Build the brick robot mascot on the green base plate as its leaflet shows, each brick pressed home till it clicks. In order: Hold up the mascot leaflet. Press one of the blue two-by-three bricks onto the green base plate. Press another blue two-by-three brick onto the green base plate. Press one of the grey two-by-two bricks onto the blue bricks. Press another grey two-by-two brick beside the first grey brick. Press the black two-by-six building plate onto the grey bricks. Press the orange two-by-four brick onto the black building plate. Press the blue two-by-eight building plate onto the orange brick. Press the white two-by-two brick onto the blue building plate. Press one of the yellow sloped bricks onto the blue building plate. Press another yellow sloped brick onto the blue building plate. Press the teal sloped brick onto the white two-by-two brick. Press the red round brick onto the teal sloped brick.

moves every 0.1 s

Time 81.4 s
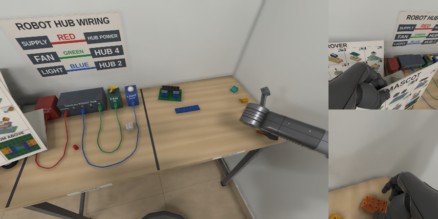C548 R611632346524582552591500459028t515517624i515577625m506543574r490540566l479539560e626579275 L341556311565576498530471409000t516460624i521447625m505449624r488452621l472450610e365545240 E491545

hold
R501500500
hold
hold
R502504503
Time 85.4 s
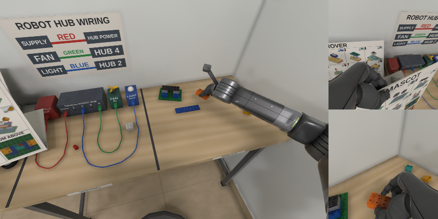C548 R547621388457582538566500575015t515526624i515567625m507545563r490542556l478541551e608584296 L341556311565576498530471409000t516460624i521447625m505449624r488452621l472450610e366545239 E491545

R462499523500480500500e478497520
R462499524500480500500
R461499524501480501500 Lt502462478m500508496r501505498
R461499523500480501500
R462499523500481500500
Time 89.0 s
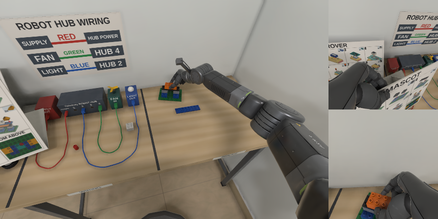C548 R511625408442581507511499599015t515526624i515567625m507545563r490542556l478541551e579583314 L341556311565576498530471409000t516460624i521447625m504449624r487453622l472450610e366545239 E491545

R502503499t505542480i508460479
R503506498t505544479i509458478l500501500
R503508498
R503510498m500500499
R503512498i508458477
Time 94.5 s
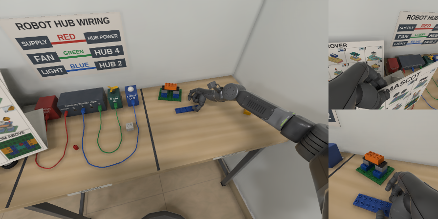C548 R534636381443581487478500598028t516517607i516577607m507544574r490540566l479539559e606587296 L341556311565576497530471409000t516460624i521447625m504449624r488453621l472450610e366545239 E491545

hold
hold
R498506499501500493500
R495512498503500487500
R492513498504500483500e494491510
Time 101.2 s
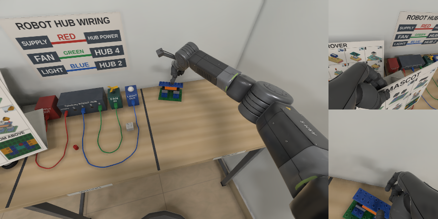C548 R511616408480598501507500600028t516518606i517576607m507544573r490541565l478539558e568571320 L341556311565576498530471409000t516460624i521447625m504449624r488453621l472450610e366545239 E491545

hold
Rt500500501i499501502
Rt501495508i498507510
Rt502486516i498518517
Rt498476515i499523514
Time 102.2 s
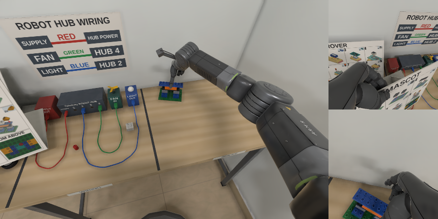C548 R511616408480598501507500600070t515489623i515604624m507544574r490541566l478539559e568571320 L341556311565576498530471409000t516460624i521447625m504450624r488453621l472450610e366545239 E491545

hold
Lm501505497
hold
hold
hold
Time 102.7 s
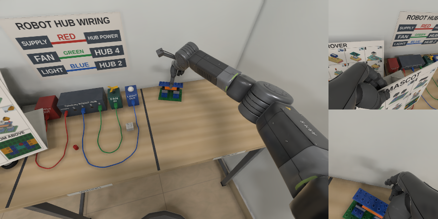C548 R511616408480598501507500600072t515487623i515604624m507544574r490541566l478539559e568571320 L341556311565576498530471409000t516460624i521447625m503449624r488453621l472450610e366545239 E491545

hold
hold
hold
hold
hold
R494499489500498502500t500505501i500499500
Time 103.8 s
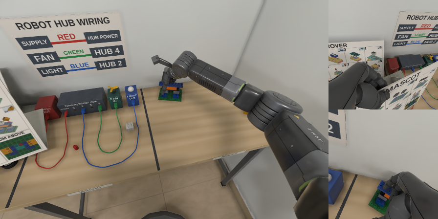C548 R498616392466594500498500600047t515506625i515590626m507544574r490541566l478539559e576577316 L341556311565576498530471409000t516460624i521447625m503449624r488453621l472450610e366545239 E491545

R466500451499492512500t500511500i500490500
R466501452499492512500i500489500
R466503453498492512500t500502500i500491500
R466507453498491512500t500501500i500496500
R467513454497491512500t500501499i500496499
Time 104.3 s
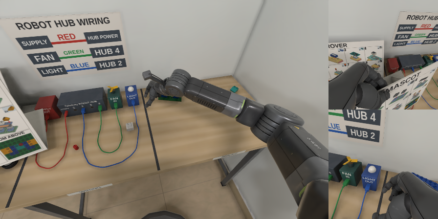C548 R480618368449586492484500599031t515515625i515578626m507544574r490541566l478539559e580586312 L341556311565576498530471409000t516460624i521447625m503449624r488453621l472450610e366545239 E491545

R470520457497492512500t501517497i501483497m500500498r500500498l500500499e497524489
R477525466497493511500t500502500i500499500m499500500r500499500l500500501e497522489
R484528477498494509500
R492526488499496506500m500500501
R497520494499497504500t500496500r500500501
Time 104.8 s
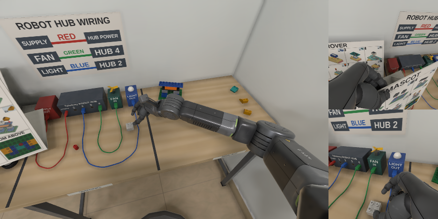C548 R468630353437576482473500596026t515519625i515575626m506544574r490540566l478539560e579597306 L341556311565576498530471409000t516460624i521447625m503449624r488453621l472450610e366545239 E491545

R501510498
R501503499
R501499500500500501500
R501499499
hold
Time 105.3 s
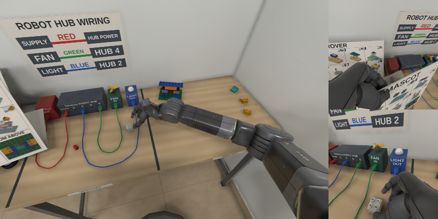C548 R468633353436574481472500596028t515517624i515576626m506544574r490540566l478539560e579598305 L341556311565576498530471409000t516460624i521447625m503449624r488453621l472450610e366545239 E491545

hold
R498503499
R495508497
R493510496
R494509497500501500500
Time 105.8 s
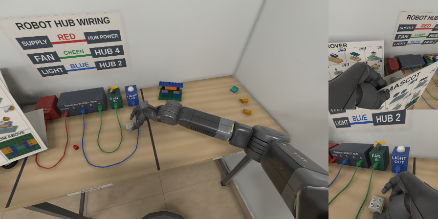C548 R466635352436574481471500596028t515517624i515576626m506544574r490540566l478539560e577600305 L341556311565576498530471409000t516460624i521447625m503449624r488453621l472450610e366545239 E491545

R494507498
R495506498t500504500i500497500
R497504498t500509500i500491500
R499503498t500513500i500488500
Rt500512500i500487500
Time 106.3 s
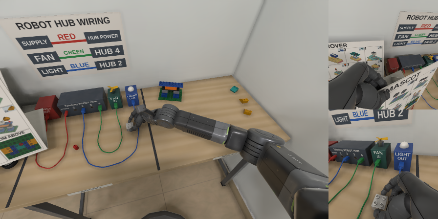C548 R464639351436574481472500596018t515524624i515569626m506544574r490540566l478539560e574602304 L341556311565576498530471409000t516460624i521447625m503449624r488453621l472450610e366545239 E491545

Rt500505500i500493500
Rt501505498i501493497m500500499r500500499l501500499
R500500499t501511496i502487495m500500497r500500497l501500497
Rt502517495i503483494
R501493499500501500500t501517495m500500497r500500497
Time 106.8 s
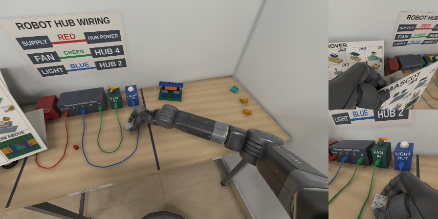C548 R463639351436574481472500596015t515525624i515566625m507544572r490540564l479539558e574602304 L341556311565576498530471409000t516460624i521447625m503449624r488453621l472450610e366545239 E491545

R502482499t501517495m500500497r500500497l501500497
R503469502501503500500m500500497e503489507
R505457505501505500500t501517496m500500497r500500497
R511453511500506500500i502483495m500500497r500500497l500500498
R519455519500506500500
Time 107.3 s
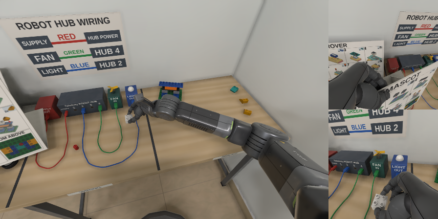C548 R465624353435574486478500598015t515525624i516566625m507544567r490540560l479539555e576597307 L342556311565576498530471409000t516460624i521447625m503449624r488453621l472450610e366545239 E491545

R527466529500507500500m500500497r500501497l500500498
R533480536500507500500
R536491540500507500500
R537495541500507501500m500501498r499501499l500501499e513487502
R536498540500507501500 Lm501506497r501506497
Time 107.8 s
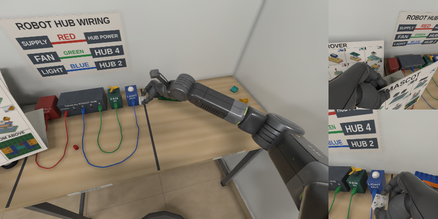C548 R479614369434574493489500599015t515525624i516566625m507544564r491540557l479539553e583590309 L341556311565576498530471409000t516460624i521447625m503449624r488453621l472450610e366545239 E491545

R537499541500507500500
R537500540500507500500r500502499l500501499
R538498541501507500500
R537498541501507500500
R536499540500507500500
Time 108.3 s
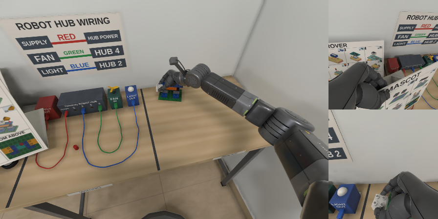C548 R497614391433574501501500600016t515525624i516566625m507545563r490542556l478541551e585586310 L341556311565576498530471409000t516460624i521447625m504449624r488452622l472450610e366545239 E491545

R533500537500507500500
R529501532500506500500
R523504524500504500500
R515507515501503500500
R508507508501502500500
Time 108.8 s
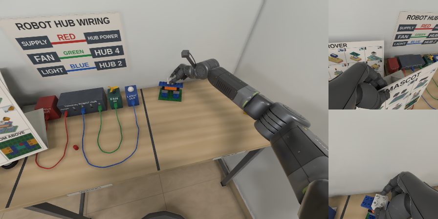C548 R511616408433574507510500599016t515525624i516566625m507545563r490543556l478541551e582584312 L341556311565576498530471409000t516460624i521447625m504449624r488453622l472450610e366545239 E491545

hold
hold
hold
R502500498499501500500
R502502498498502500500e500496502
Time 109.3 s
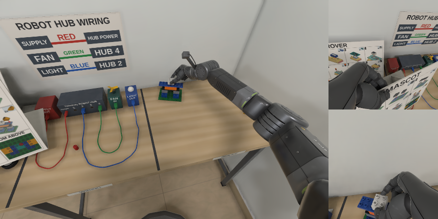C548 R512618408433574507512501599016t515525624i516566625m507545563r490543556l478541551e581584312 L341556311565576498530471409000t516460624i521447625m504449624r488453622l472450610e366545239 E491545

R501503498e500497502
R501502499499500500500
R501502499
hold
hold
R502501499t504528490i504473490m500500501r500500501
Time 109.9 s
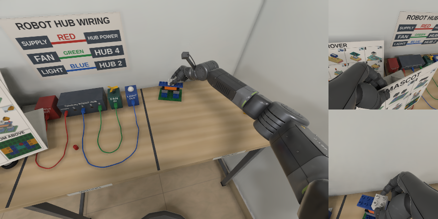C548 R512619408434574507512502599015t515525624i516566625m507545563r490543556l478541551e581583313 L341556311565576498530471409000t516460624i521447625m504449624r488453622l472450610e366545239 E491545

R502502499t506541481i507461480
R502504498t506543479i507459478l500501500
R502507498t505543479i507459478m500500499r500501499
R502509498
R503511498i508458477
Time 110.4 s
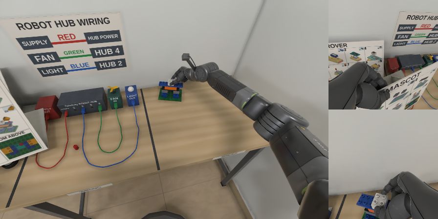C548 R512620408433574507512502599013t517528624i516567625m507545563r490543556l478542551e581584313 L341556311565576498530471409000t516460624i521447625m504449624r488453622l472450610e366545240 E491545

R503512498
R503514497
R503514498t503540480i508457477
hold
hold
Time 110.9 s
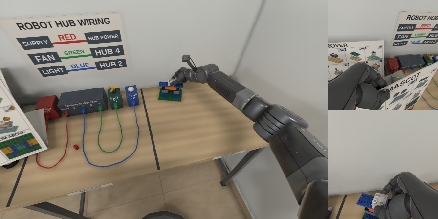C548 R512620409433573508512501599013t517528623i516568625m507545563r490543556l478542551e582585313 L341556311565576498530471409000t516460624i521447625m504449624r488453622l472450610e366545240 E491545

hold
R502508499
R502504499t502532487i505466485
R502501499t500511497i501487497
R501500499t501500500i500501500
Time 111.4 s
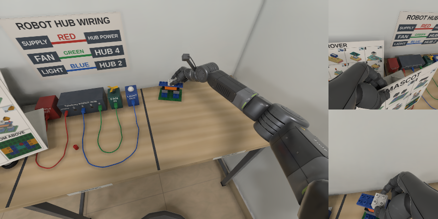C548 R512620408433574507512502599014t516528624i516568625m507545563r490543556l478542551e582584312 L341556311565576498530471409000t516460624i521447625m504449624r488453622l472450610e366545239 E491545

R501499499t501499500
Rt501499500i500502500
Rt500499500i500502500
R502497499t500497499i500504500
R505489498500502500500t499490500i500509500m500499505r500498503l501498502
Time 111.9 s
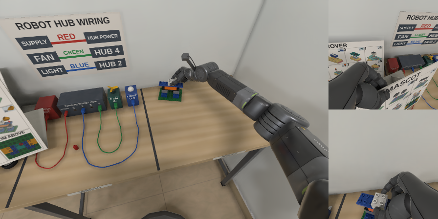C548 R512620408434575506513503599020t517524623i516573625m507545563r490543556l478542551e582584312 L341556311565576498530471409000t516460624i521447625m504449624r488453622l472450610e366545239 E491545

R512481497500505500500t498491500i499507500m500499506r500499503l500499503
R529482493500510500500t498494501i499503500m500500507r500498506l501498506
R546489490501515500500i500499500m500500506r500499503l500499503
R557496488500518499500i500498500m500500505l500500502
R559498488500519500500t500501500i500499500r500498503l500500502e537500477
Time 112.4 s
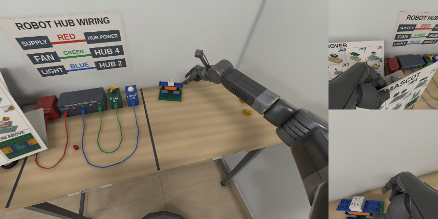C548 R528614405437575520531502595029t515516624i515577625m507544572r490541561l478540556e595583306 L341556311565576498530471409000t516460624i521447625m504449624r488453622l472450610e366545239 E491545

R559499488500519500500m500500502e534498477
R558500487500519499500r500499503e531498477
R558500487500520499500r500500502l500500502e527498477 Lr502507496
R558499488500520500500e525497478
R559499489500520500500
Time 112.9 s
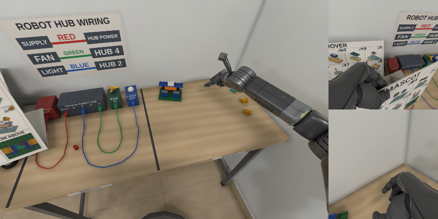C548 R560614399449575542564501577028t515517624i515577625m507544574r490540565l478540559e611582294 L341556311565576498530471409000t516460624i521447625m504449624r489452621l472450610e366545239 E491545

R559501489500519500500r500501501l501499501
R559503488500519499500
R558504488499519499500 Lr500506496
R558507488499520499500e514493484
R556510489500520500500
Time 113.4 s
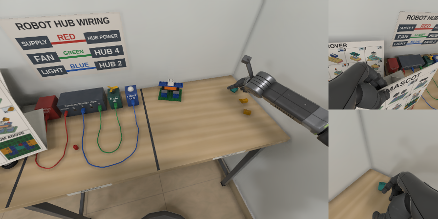C548 R587616395465576554584501554028t515517624i515577625m507544574r490540566l479539560e619580285 L341556311565576498530471409000t515460624i521447625m504449624r487452621l472450610e365545240 E491545

R555517489500520499500
R550522490500518499500
R539526493500516500500
R527528495499514500500
R514525497499511500500
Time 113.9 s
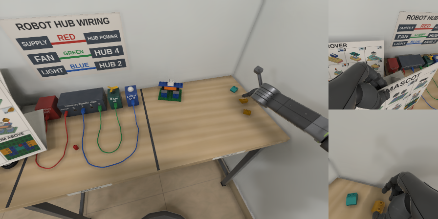C548 R610629391484577562597501525028t515517624i515577625m507544574r490540566l479539560e620582281 L341556311565576498530471409000t515460624i521447625m504449624r487452621l472450610e365545240 E491545

R506519498500507499500
R502510499
R501504499500501500500
hold
hold
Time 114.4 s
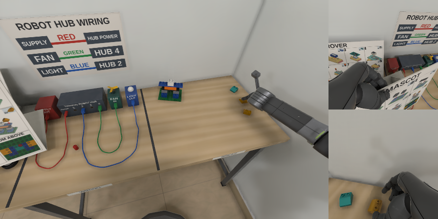C548 R611633391487577563598500520028t515517624i515577625m507544574r490540566l479539560e619585282 L341556311565576498530471409000t515460624i521447625m504449624r487452621l472450610e365545240 E491545

R500504504497500499500
R499508508493501498500
R498510509491501498500e487501518
R498509508491500499500
R499507507491500498500
